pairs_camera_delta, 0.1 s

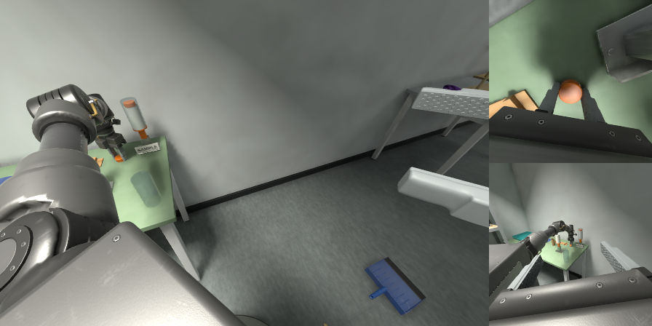R 157 -24 153, -82 -33 47, 56 -67 50, 110. L -567 -27 816, 0 75 66, 97 17 -20, 41. Camera 536, 0 -75 -66

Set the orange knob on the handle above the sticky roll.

R: position x=+0 y=+0 z=+0 | L: position x=+0 y=-11 z=-11 rotation rx=+0.0 ry=-1.8 rz=-1.6 grip=-7
